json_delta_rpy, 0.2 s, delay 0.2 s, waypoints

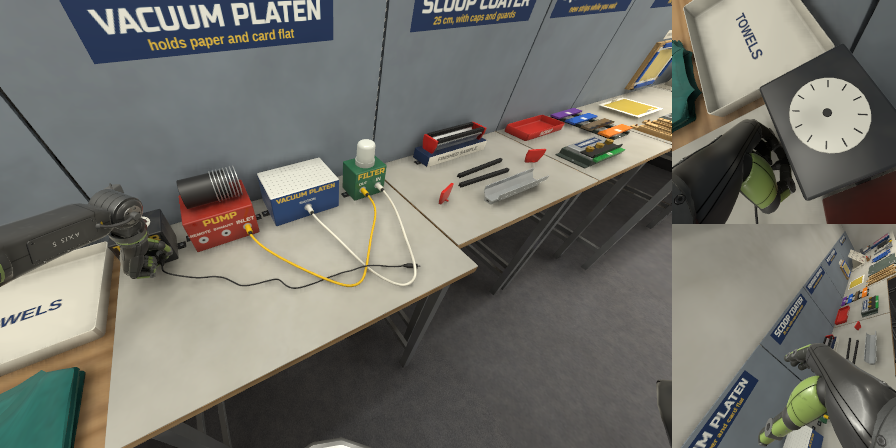R 498 -208 1430, 81 56 -19, 57 -82 -3, 96, tips 15 -12 123, 21 106 124, 4 106 125, -13 107 122, -28 104 102. L 591 372 850, 35 -38 -85, 35 -79 50, 1, tips 18 -34 106, 19 -55 108, 7 -46 62, -10 -43 56, -22 -42 51. Base. Camera 105 -10 1403, 71 -9 -69, -13 -99 0

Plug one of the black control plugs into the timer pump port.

{"right": {"position": {"x": 0.4, "y": -0.2, "z": -0.2}}, "left": {"position": {"x": 4.4, "y": 0.9, "z": 1.8}, "rotation": {"roll": 0.1, "pitch": -0.2, "yaw": 0.0}, "grip": 0.00, "thumb": {"thumb_x": 1.8, "thumb_y": -14.1, "thumb_z": -9.1}, "index": {"index_x": 3.8, "index_y": 17.9, "index_z": -13.1}, "middle": {"middle_x": 0.0, "middle_y": 1.0, "middle_z": 0.0}, "ring": {"ring_x": -0.1, "ring_y": -0.1, "ring_z": -0.1}, "little": {"little_x": 0.4, "little_y": 0.0, "little_z": 0.1}}, "base": {"forward": -0.3, "left": 0.3, "turn_left": 0.0}}
